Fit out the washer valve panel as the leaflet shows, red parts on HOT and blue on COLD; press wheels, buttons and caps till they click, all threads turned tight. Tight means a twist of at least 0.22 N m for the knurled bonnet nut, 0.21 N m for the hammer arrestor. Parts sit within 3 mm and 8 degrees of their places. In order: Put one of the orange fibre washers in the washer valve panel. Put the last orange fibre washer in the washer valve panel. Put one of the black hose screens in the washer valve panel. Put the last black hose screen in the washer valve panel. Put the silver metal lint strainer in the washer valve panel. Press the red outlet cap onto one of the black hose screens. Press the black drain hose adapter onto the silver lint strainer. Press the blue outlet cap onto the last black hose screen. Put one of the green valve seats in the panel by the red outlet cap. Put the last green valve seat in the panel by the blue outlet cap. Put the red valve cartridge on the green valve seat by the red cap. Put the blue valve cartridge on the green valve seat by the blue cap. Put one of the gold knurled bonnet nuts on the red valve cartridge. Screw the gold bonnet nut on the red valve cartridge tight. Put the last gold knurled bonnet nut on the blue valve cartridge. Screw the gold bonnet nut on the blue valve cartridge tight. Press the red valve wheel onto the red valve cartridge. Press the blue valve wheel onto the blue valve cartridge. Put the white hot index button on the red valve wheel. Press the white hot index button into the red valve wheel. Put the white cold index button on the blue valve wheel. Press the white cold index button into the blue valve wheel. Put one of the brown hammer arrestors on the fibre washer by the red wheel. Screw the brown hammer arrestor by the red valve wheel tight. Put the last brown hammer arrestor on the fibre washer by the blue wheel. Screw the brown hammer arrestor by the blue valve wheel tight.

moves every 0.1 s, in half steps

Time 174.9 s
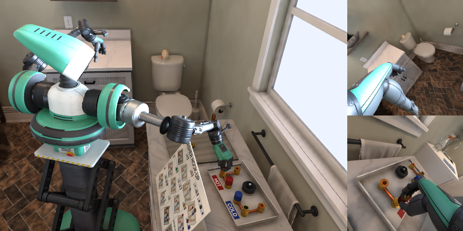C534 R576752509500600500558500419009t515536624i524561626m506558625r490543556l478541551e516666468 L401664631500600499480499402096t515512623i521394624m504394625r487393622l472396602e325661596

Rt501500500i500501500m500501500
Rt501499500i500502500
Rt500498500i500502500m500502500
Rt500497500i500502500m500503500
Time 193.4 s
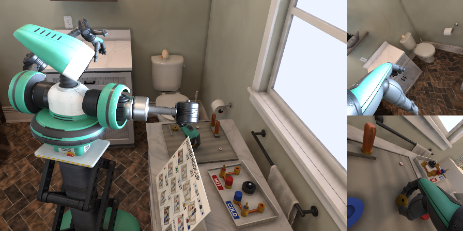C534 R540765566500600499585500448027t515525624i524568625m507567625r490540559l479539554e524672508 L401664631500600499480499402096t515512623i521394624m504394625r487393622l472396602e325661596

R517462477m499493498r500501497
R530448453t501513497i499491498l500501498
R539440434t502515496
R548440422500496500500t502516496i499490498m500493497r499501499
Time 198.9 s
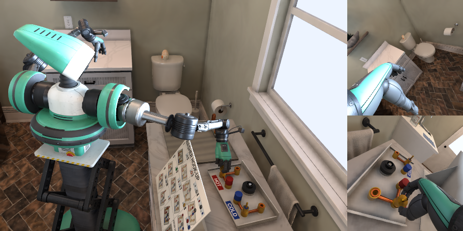C534 R577753508498600503519504402030t513523624i524569625m507567625r490543556l478542551e520669477 L401664631500600499480499402096t515512623i521394624m504394625r487393622l472396602e325661596

R504506496522400507500t500498500i500502500m500502500
R506506498521390513500t500498500i500502500m500502500e456500418
R506504502517390515500t500495500i500505500m500506500r500499501l500499501
R504502502510390510500t501496500m500506500r500499502
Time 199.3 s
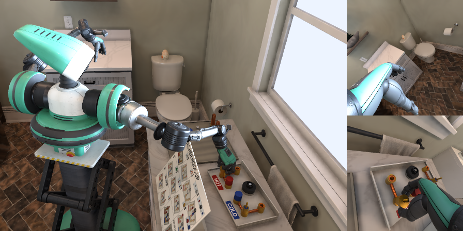C534 R577754508482598509583520448038t513520624i524573626m507572625r490542556l478542551e512669460 L401664631500600499480499402096t515512623i521394624m504394625r487393622l472396602e325661596

R502500502504390504500t501498500i500503500m500505500r500498506l501498505e466494456
R500500504502392502500m500501500r500499504l501499503
R500500504502394500500t501501500r500497505l501499506
R500500502502402500500r500498503e494484492
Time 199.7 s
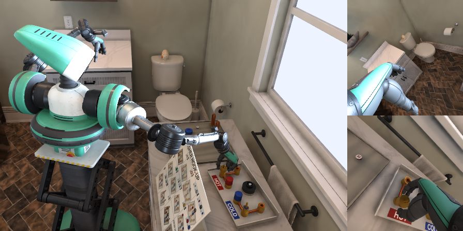C534 R577754509480598493595521524041t514519624i524574626m507575625r490540562l479540556e506667454 L401664631500600499480499402096t515512623i521394624m504394625r487393622l472396602e325662596

R500500500502408500500r500499503l500499504
R500500502502412500500r500500502l500500502
R498500502502412500500l500500501
R498498502500410500500r500501501
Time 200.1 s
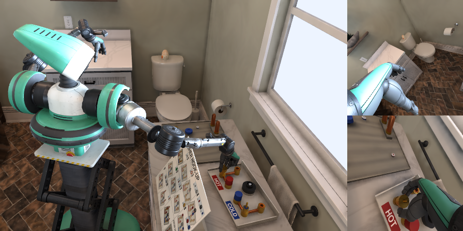C534 R577754509487598483559521577040t515519624i524574626m507574625r490539565l478539559e506669454 L401664631500600499480499402096t515512623i521394624m504394625r487393622l472396602e325661596

R496500502500402500500r500501501e511544519 Le500498500
R496500502500394502500r500501501
R496498500500390500500
R496498500500388500500
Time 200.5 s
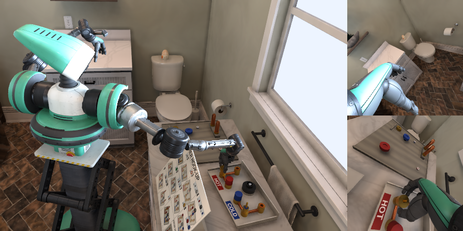C534 R577754509503598479486522597040t515519624i524574626m507574625r490540566l478539559e510676460 L401664631500600499480499402096t515512623i521394624m504394625r487393622l472396602e325661596

R496500500500388500500
R496500498500390502500
R496500496500390502500
R498498496500392500500t500503500i500497500m499498500
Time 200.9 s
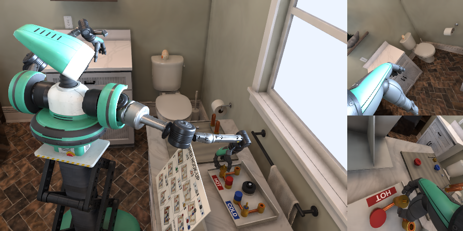C534 R576754509517598489419521555040t515519624i524574626m507574625r490540566l478539559e518675473 L401664631500600499480499402096t515512623i521394624m504394625r487393622l472396602e325661596

R498498496498410500500t500505500i500494500m499495500
R498500496498432500500t500505500m500495500
R498500498498462500500t500505500i500494500m500495500
Rt500499500i500499500m500495500
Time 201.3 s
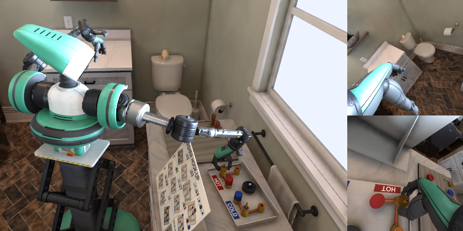C534 R576754509521598496404521517032t515523625i524569626m506569625r490540566l478539559e521673479 L401664631500600499480499402096t515512623i521394624m504394625r487393622l472396602e325661596

R500500500500498500500m500495500
Rt500506499i499496499m500499499
Rt500512498i499494499m500498499r500500497l501500498
R502500500500504500500t500513497m500497498
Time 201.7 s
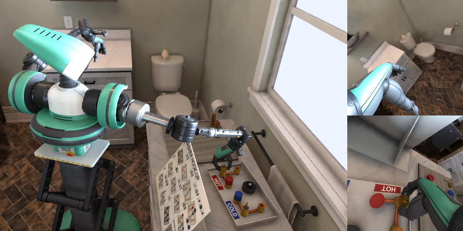C534 R576754509521598496404521517030t515523625i524569626m506568625r490540564l479539558e521673479 L401664631500600499480499402096t515512623i521394624m504394625r487393622l472396602e325661596

R500500502500522500500i499494499m500496499l501500497
R500500502500546500500i499493498m500495498r500500497e495512484
R502500504500574500500t501512498l500500498
R502500504500598498500t502512498r500500497l500500498
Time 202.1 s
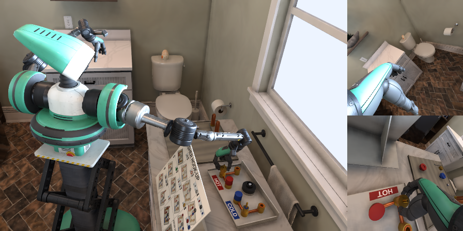C534 R576754509517598487420521556029t514524624i524568625m506568625r490540561l479540556e519675476 L401664631500600499480499402096t515512623i521394624m504394625r487393622l472396602e325661596

R502500504500608498500r500500497l500500498
R504500502500610498500t502513497l500501498
R504500502500610498500t503514497i499493499r500501497l500501498e461506436
R504500500500610498500t503515497m500495499l500501498
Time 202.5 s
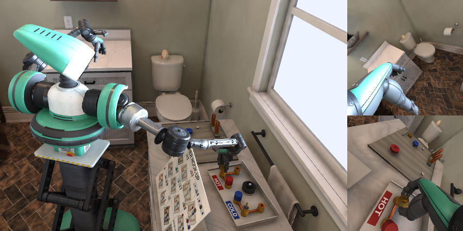C534 R577754509503598478487522597029t514523624i524568625m506568625r491541558l479541553e512677463 L401664631500600499480499402096t515512623i521394624m504394625r487393622l472396602e325661596

R504500500500610500500t503516496i499492498l500501498
R504500498500610500500r499501499
R502500498500602498500m500494498l500501499e481466471
R502500498500594498500r499501499
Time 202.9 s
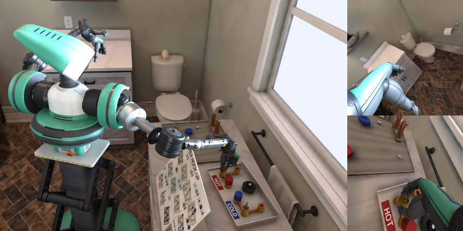C534 R577754509488598483560521577029t514524624i525568625m506568625r490542557l478542551e507671454 L401664631500600499480499402096t515512623i521394624m504394625r487393622l472396602e325661596

R502500498500590500500
R500500498500588500500e502464502
R500500498498590500500e506486506
R498500498498596500500
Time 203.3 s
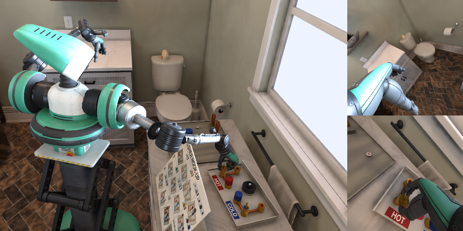C534 R577754508480598494595521523029t514524624i525568625m507568625r490542556l478542551e507664454 L401664631500600499480499402096t515512623i521394624m504394625r487393622l472396602e325661596

R498500498498602500500e513500517
R498502496498608500500
R498500496498612500500t505515497i498491498m499493498r500501500
R496500498498612500500e528518537
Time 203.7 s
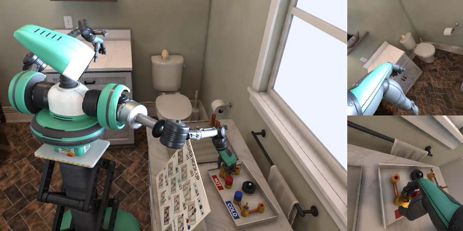C534 R577754508483598511583520448029t515525624i524568625m506568625r490542556l478542551e510665459 L401664631500600499480499402096t515512623i521394624m504394625r487393622l472396602e325661596

R496502498498612502500
R496500498500612502500
R494500500498610500500
R496500502498594502500
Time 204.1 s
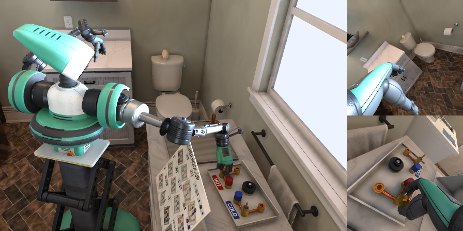C534 R577754508497598520519520404029t516525625i524568626m506568625r490543556l478542551e516667468 L401664631500600499480499402096t515512623i521394624m504394625r487393622l472396602e325661596

R496500502500568502500t502513497i499492498m500495498
R498500502500522502500t501505499i499497499m500498499
R500500502500474502500t500499500i500501500m500501500e496508490
R502500500500432502500t500498500m500501500
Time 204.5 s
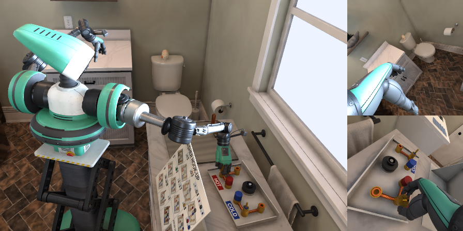C534 R577754508497598520516520403031t516524625i524570626m505569625r490543556l478542551e518668471 L401664631500600499480499402096t515512623i521394624m504394625r487393622l472396602e325661596

R504500502500404502500t499498500i500501500m500502500
R504500502500392502500t499498500i500502500m500502500
R504500502502390502500t499496500i500504500m500504500e470488453
R502500502502390502500t500497500m501504500r500498503l500500503
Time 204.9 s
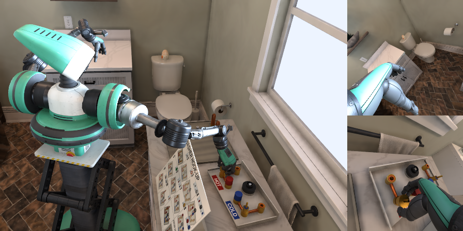C534 R577754508482598511581521445038t515520625i524573626m505573625r490543556l478542551e512666462 L401664631500600499480499402096t515512623i521394624m504394625r487393622l472396602e325661596

R500500504502390500500t500498500r500498506l501498505
R500498504502390500500m501501500r500499504l500499503e474496465
R500500502500392500500r500500503l501498505
R500500502502400500500r500500502e496470498
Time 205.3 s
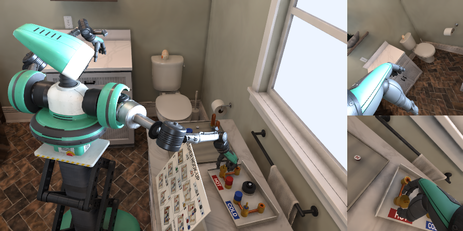C534 R577754509479598494595521522041t515519625i524574626m507575625r490541561l478540557e507664455 L401664631500600499480499402096t515512623i521394624m504394625r487393622l472396602e325660596

R500502500502412500500
R500498502502418500500r500500502l500500502
R500498502502418500500r500500502
R498500500500416500500r500500502l500500501
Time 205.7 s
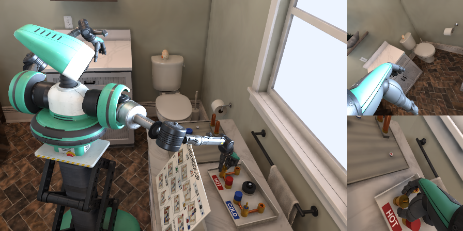C534 R577754509487598483564521574041t515519625i524574626m507574625r490541564l478539559e507665455 L401664631500600499480499402096t515512623i521394624m504394625r487393622l472396602e325661596

R498500502500408502500r500500502
R496500502500398502500
R496500502500392500500
R496498500500388500500
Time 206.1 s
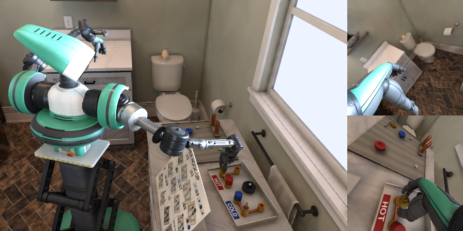C534 R577754509501598478495522597041t515519625i524574626m507574625r490541566l478539559e510673459 L401664631500600499480499402096t515512623i521394624m504394625r487393622l472396602e325661596

R496498500500388500500
R496500498500390500500
R496500498500390502500
R496498496500388502500
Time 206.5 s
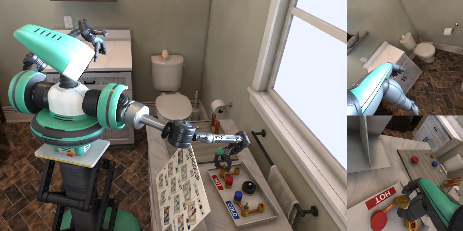C534 R576754509516598487424521561041t515519625i524574626m507574625r490541566l478539559e518674472 L401664631500600499480499402096t515512623i521394624m504394625r487393622l472396602e325661596

R498498496498400500500t500506500i499494500m500495500
R498500496498424500500
R498500496498452500500i500494500m500495500
R500500498500478500500t499499500i500494500m500495500
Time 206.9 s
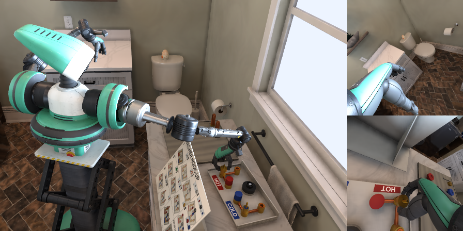C534 R576754509521598496404521518032t516522625i524569626m507569625r490541566l478539559e521672479 L401664631500600499480499402096t515512623i521394624m504394625r487393622l472396602e325661596

R500500500i500499499m500495500
Rt500503499i500497499m500499500
Rt500510499i499495499m500498499r500500499l501500499
R502500500498514500500t501515497i499493499m499496498r500500497l501500497
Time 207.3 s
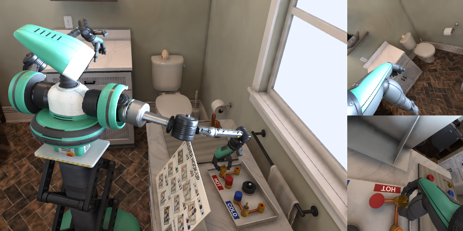C534 R576754509521598496404521518030t515523625i524568626m507568625r490541565l479539559e521672480 L401664631500600499480499402096t515512623i521394624m504394625r487393622l472396602e325661596

R500500500498536500500t501516496i499491498m499493497
R500500502500564500500r500500497
R502500502500590498500t503516497i499490498m500493498r500500497l500500498e478514453
R502500502500604498500t504516497l500500498
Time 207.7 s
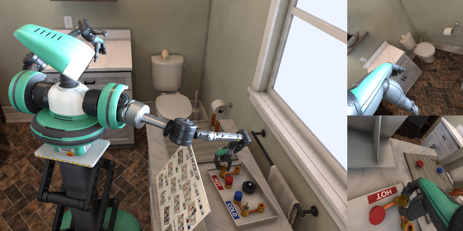C534 R577754509516598485427522565029t513524624i525567626m506567625r490540561l479539556e519674475 L401664631500600499480499402096t515512623i521394624m504394625r487393622l472396602e325661596

R502500502500610498500r500500497l500501498
R502500500500612498500r500501497l501501498
R504500500500612498500
R502500498500612498500t505517496r500501497l500501498
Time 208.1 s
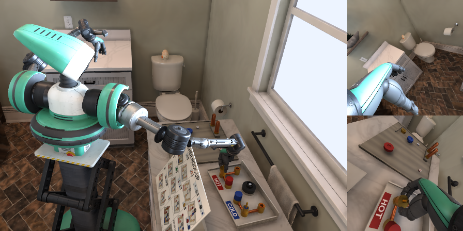C534 R577754509500597478499522597029t513523625i525566626m506566625r490541559l479540553e512674462 L401664631500600499480499402096t515512623i521394624m504394625r487393622l472396602e325661596

R502502498500610498500
R502502496500604498500
R500500496500596498500t506517496i498491497m500495498r500501499l500501498e487456481
R498502498500588498500
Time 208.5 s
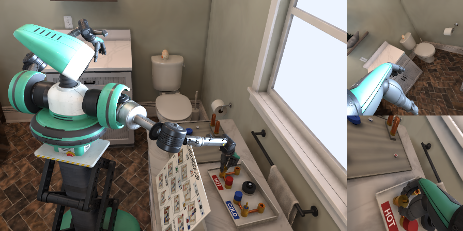C534 R578754509486598484567521571029t513524625i525567626m506567625r490542557l478542551e508666455 L401664631500600499480499402096t515512623i521394624m504394625r487393622l472396602e325661596

R498502498500584500500
R498502498498582500500
R496502498498584500500e508486510
R496502498498592500500
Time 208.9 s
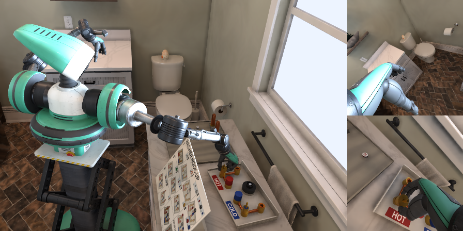C534 R578754508479598496596521518029t514524624i525568626m506567625r490542556l478542551e509658457 L401664631500600499480499402096t515512623i521394624m504394625r487393622l472396602e325661596

R496502498498598500500
R496502498498604500500e519510525
R496502500498610500500
R496500500498610500500
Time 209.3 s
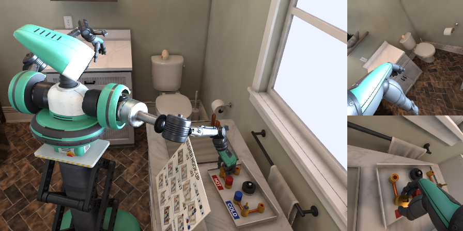C534 R577754508483598512580521444028t515524624i525568625m506567625r490542556l478542551e512660461 L401664631500600499480499402096t515512623i521394624m504394625r487393622l472396602e325661596

R496500500498610500500
R496502502498610500500e528520547
R496500502498608500500t504515496i498489497m500494499r499501499
R496500502498588500500
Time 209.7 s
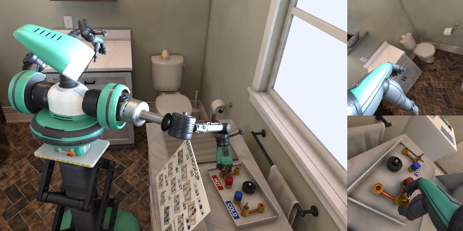C534 R577754508497598520516520403028t515524624i524568625m506567625r490543556l478542550e517664470 L401664631500600499480499402096t515512623i521394624m504394625r487393622l472396602e325661596

R498500502498560500500t503512498i498491498m500496499
R500500502500512502500t501504499i499497499m500499499r501500500
R502500502500464502500t500499500i500501500m500501499r501499501
R504502502502424502500i500501500m500502500e485492469
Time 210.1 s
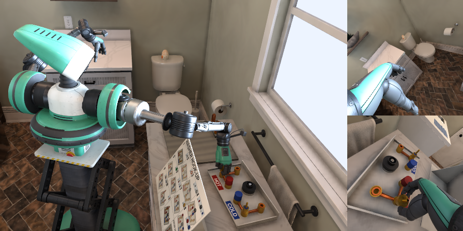C534 R577754508496598519519520404031t515523624i524570626m506568625r491542556l478542550e518664472 L401664631500600499480499402096t515512623i521394624m504394625r487393622l472396602e325661596

R504502502502400502500t499498500i500502500m500502500
R504500504500392500500t500498500i500502500m500502500e474488453
R504498504500390500500t500496500i500504500m500504500
R502498504502390500500i500503500m500504500
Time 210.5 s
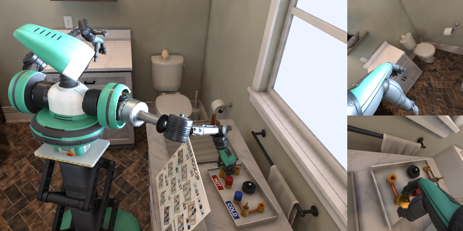C534 R577754509482598510583521448038t515520624i524573626m506572625r491542556l478542550e514661463 L401664631500600499480499402096t515512623i521394624m504394625r487393622l472396602e325661596

R500500502502390500500
R500500502502392500500m500501500r500500502l500499501e477490471
R500500502500396500500l501497503
R500498502500406500500t500501500m501500500r499499506l500499504e494488494
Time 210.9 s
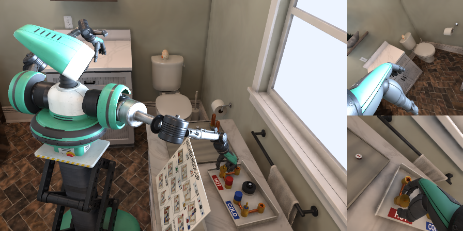C534 R577755509480598493595521523041t515519624i524574626m506574625r491542558l479540552e509659458 L401664631500600499480499402096t515512623i521394624m504394625r487393622l472396602e325661596

R500498502502416500500r499499504l500499503
R500500502502420500500l500499506
R500500502500420500500r500500502
R498498502500418500500r500500502
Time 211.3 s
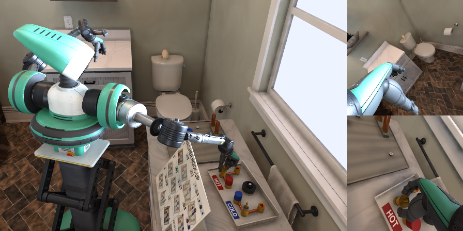C534 R577754509487598483565522573040t515520624i524574626m507574625r490541563l478539558e509661456 L401664631500600499480499402096t515512623i521394624m504394625r487393622l472396602e325661596

R496500502500412502500r500500502
R496500500500400502500r500500502
R496498502500392500500r500500502
R496498502500388500500
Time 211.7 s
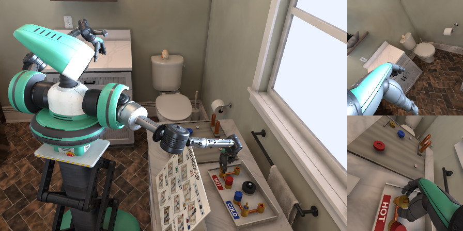C534 R577754509501598478497522598040t515520624i524574626m507574625r490541565l478539559e511671459 L401664631500600499480499402096t515512623i521394624m504394625r487393622l472396602e325661596

R496500500500388500500r500499501
R496500498500390500500
R496500496500390502500
R498498496500388502500
